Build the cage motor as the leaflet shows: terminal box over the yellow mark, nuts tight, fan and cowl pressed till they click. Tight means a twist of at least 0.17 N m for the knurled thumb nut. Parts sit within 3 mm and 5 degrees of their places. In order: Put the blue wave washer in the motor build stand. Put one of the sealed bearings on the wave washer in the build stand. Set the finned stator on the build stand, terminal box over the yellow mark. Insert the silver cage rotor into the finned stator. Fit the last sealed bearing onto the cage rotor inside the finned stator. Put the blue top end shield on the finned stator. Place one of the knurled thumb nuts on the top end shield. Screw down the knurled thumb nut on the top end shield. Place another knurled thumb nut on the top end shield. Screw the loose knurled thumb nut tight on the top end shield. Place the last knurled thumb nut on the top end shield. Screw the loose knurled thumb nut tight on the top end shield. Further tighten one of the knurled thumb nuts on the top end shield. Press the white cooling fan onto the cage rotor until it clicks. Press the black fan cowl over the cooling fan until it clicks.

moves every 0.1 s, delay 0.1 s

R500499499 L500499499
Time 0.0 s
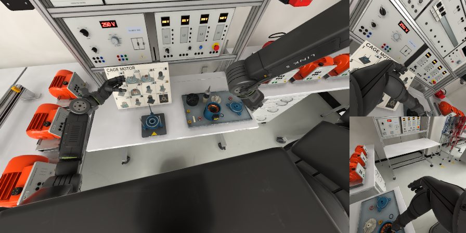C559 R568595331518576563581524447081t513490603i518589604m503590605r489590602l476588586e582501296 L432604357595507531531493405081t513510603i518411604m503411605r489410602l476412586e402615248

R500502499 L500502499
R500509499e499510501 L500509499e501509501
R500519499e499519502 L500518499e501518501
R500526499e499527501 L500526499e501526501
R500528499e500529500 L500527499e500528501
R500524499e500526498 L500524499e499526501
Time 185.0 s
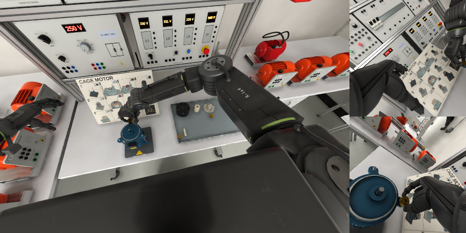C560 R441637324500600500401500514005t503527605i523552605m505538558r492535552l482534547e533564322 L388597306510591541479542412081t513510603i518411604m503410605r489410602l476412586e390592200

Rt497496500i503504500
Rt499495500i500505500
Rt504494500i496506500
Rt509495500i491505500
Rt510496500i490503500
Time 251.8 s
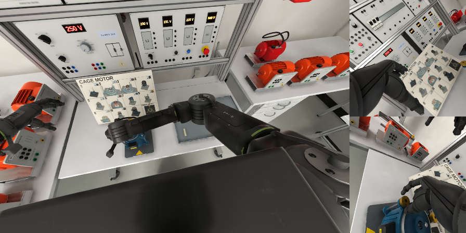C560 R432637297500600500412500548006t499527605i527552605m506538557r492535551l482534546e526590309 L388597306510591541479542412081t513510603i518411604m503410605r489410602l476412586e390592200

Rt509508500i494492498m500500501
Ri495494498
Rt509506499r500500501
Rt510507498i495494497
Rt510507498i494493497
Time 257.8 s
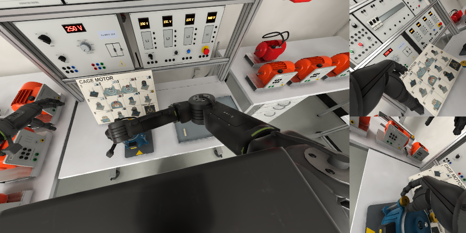C560 R432637298500600500412500548002t500529605i525550605m506538558r492535553l482534547e526590309 L388597306510591541479542412081t513510603i518411604m503410605r489410602l476412586e390592200

Rt509506499i495494497
Rt509506498i494494497
Rt511507498i494494497
Rt512507498i494494497
Rt512508498i494493498
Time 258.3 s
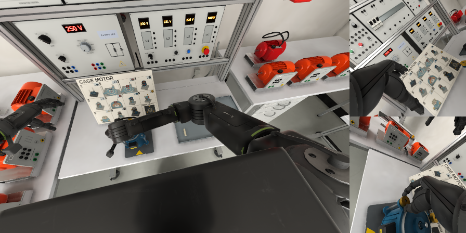C560 R432637297500600500412500547006t503527605i520553605m506538558r492535553l482534547e526590309 L388597306510591541479542412081t513510603i518411604m503410605r489410602l476412586e390592200

Rt512509498i495492498
hold
Rt508499500i497501500
Rt507496500i498503500
Rt507494500i498505500
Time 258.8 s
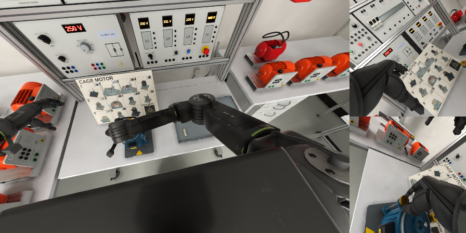C560 R433637298500600500412500547010t508524605i513556606m506538558r492535553l482534547e526590309 L388597306510591541479542412081t513510603i518411604m503410605r489410602l476412586e390592199

Rt502497500i501504500
Rt493499500i506502499
Rt487503500i512497499
Rt485507500i513494500
Rt491508500i509493500
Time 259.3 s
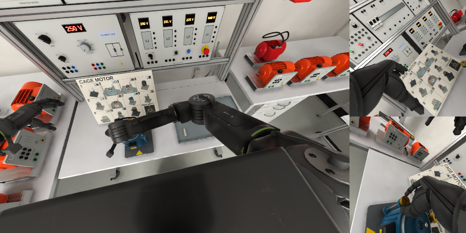C560 R432637298500600500412500548014t504521605i521558605m506538558r492535553l482534547e526590309 L388597306510591541479542412081t513510603i518411604m503410605r489410602l476412586e390592200

Rt499510499i502492499
Rt505512499i495489498
Rt509511499i494489497
Rt509506500i495493498
hold
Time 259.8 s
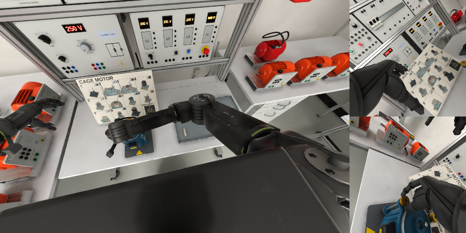C560 R432637297500600500412500548002t500530605i524550605m506538558r492535553l482534547e526590309 L388597306510591541479542412081t513510603i518411604m503410605r489410602l476412586e390592200

Rt510506499i495494498
Rt510506498i494494497
Rt512507498i494494497
Rt512508498i494493497
Rt512509498i494492498
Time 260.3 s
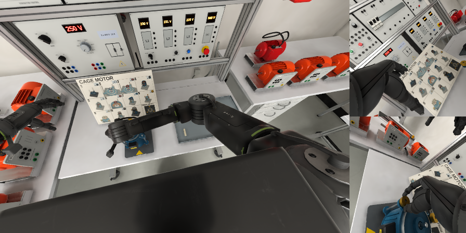C560 R432637297500600500412500547006t503526605i519553605m506538558r492535553l482534547e526590309 L388597306510591541479542412081t513510603i518411604m503410605r489410602l476412586e390592200

Rt512510498
hold
Rt508498500i499502500
Rt507495500i499505500
Rt505495500
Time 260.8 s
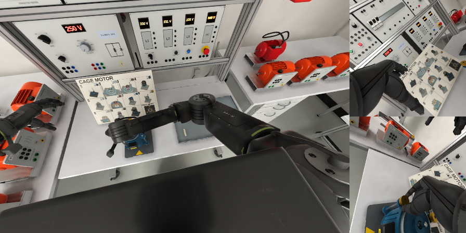C560 R433637298500600500412500547011t510523605i513556606m506538558r492535553l482534547e526590309 L388597306510591541479542412081t513510603i518411604m503410605r489410602l476412586e390592200

Rt497497499i504503499
Rt489501500i510499500
Rt485505500i514495500
Rt488508500i511493500
Rt496509499i504492499
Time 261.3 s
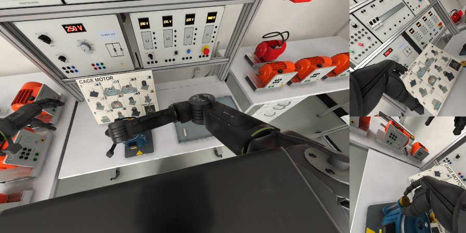C560 R432637297500600499412500548013t502522606i524557606m506538558r492535553l482534547e526590309 L388597306510591541479542412081t513510603i518411604m503410605r489410602l476412586e390592200

Rt501512499i497490498
Rt508512499i494489497
Rt509507500i495493498
Rt509506500
Rt509506499i495494497
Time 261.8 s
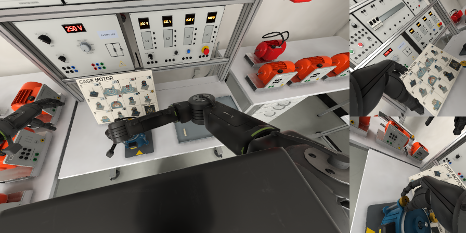C560 R432637297500600500412500548003t501529605i524550605m506538558r492535553l482534547e526590309 L388597306510591541479542412081t513510603i518411604m503410605r489410602l476412586e390592200

Rt510506498i495494497
Rt511506498i494494497
Rt512507498i494494498
Rt513507498i494493498
Rt513508498i495492497
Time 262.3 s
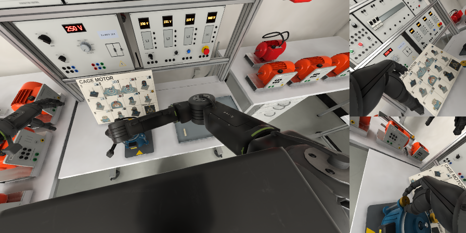C560 R432637298500600500412500547006t502528604i518554605m506538558r492535553l482534547e526590309 L388597306510591541479542412081t513510603i518411604m503410605r489410602l476412586e390592200

Rt513508498i497491497
Rt509507499i499492498
Rt509501500i500498499
Rt509494501i499504500
Rt509492501i499506500
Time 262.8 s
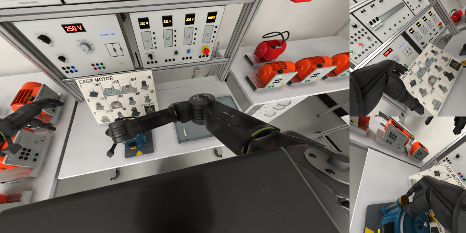C560 R433637298500600500412500548008t505526604i513555605m506538558r492535553l482534547e526590309 L388597306510591541479542412081t513510603i518411604m503410605r489410602l476412586e390592199

hold
Rt501498500
hold
hold
hold
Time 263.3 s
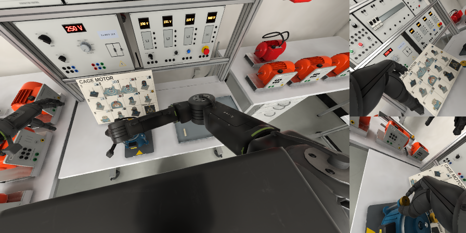C560 R432637298500600500412500548017t513520605i512561605m506538558r492535553l482534547e526590309 L388597306510591541479542412081t513510603i518411604m503410605r489410602l476412586e390592200

Rt500499500i501499500m499499503r500500502l500499502
Rm499499504r500499503
R501499499500499500500t499498500i500501500m500500502r500500502l501499503
R501499499501493500500t500498500i500501500m500500502r500500501l500500501e503502500
R501499500501485500500m500500501l500500501e506504500
R501499500501479500500
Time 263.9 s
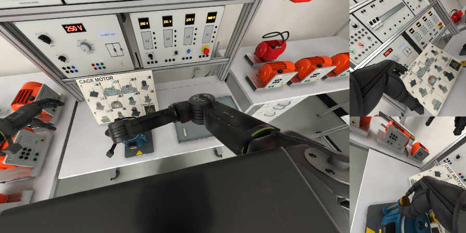C560 R432637297500600500410500544019t513518605i513561605m505537562r492534555l482533549e527590309 L388597306510591541479542412081t513510603i518411604m503410605r489410602l476412586e390592200

R501500500500476500500
R501499500500476501500
R501500499500476501500
R501499499500482501500
hold
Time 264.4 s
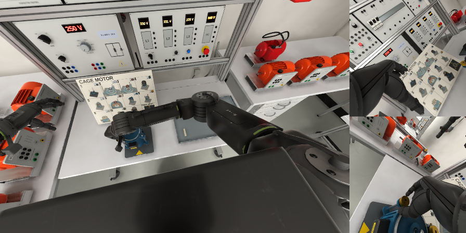C560 R432637297500600501401500513019t513517605i513561605m505537562r492534555l482533550e529587312 L388597306510591541479542412081t513510603i518411604m503410605r489410602l476412586e390592200

hold
hold
hold
Rt500503500i500499500
Rt500506500i500496500
hold
